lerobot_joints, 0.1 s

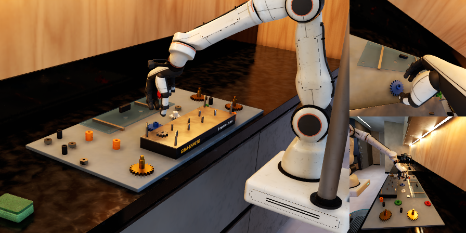R joints -10 6 116 -51 42 57, 622 32 101, -1 0 -100, 88 -48 -1, 51, tips 22 28 177, 33 100 178, 9 99 178, -14 57 94, -30 55 85. Torso joints 526. Base. Camera -362 1471 736, 50 -79 -36, -83 -55 5
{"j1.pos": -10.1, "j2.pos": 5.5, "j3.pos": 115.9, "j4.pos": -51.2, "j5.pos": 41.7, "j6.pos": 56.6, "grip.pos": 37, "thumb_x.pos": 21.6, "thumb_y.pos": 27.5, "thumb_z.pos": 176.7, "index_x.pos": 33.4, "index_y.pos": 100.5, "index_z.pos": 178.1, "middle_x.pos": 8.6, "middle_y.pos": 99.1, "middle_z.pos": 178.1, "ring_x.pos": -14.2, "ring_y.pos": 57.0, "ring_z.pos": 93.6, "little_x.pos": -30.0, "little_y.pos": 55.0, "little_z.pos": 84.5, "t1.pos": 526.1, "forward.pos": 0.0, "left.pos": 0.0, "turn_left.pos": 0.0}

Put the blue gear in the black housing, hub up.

{"j1.pos": -10.5, "j2.pos": 7.0, "j3.pos": 115.9, "j4.pos": -53.0, "j5.pos": 40.6, "j6.pos": 60.4, "grip.pos": 25, "thumb_x.pos": 21.6, "thumb_y.pos": 37.6, "thumb_z.pos": 176.8, "index_x.pos": 33.4, "index_y.pos": 92.2, "index_z.pos": 178.1, "middle_x.pos": 8.6, "middle_y.pos": 91.9, "middle_z.pos": 178.0, "ring_x.pos": -14.3, "ring_y.pos": 57.2, "ring_z.pos": 93.6, "little_x.pos": -29.6, "little_y.pos": 54.8, "little_z.pos": 85.0, "t1.pos": 526.1, "forward.pos": 0.0, "left.pos": -0.1, "turn_left.pos": 0.0}
